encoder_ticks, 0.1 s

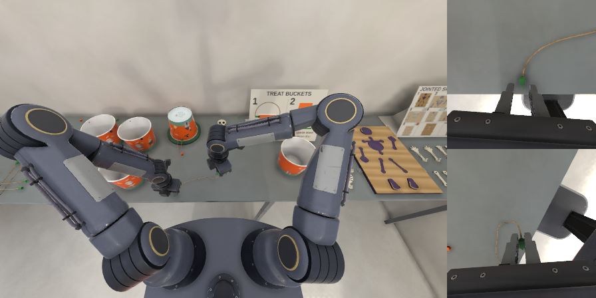R joints 2 55 55 110 -63 70 -32, 358 16 172, 0 0 -100, -88 -48 0, 10. L joints 26 40 14 132 -85 28 -117, 314 243 39, 0 0 -100, -8 -100 0, 26. Torso joints 575. Base. Head 0 54. Camera 45 1 778, 58 0 -81, 0 -100 0
2074,2679,2669,3298,1333,2845,1684,10,2345,2502,2209,3554,1081,2372,712,26,575,0,0,2048,2047,2667

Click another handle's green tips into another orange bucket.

2074,2679,2669,3299,1333,2845,1684,0,2334,2554,2192,3521,1032,2367,756,26,575,0,0,2048,2048,2667
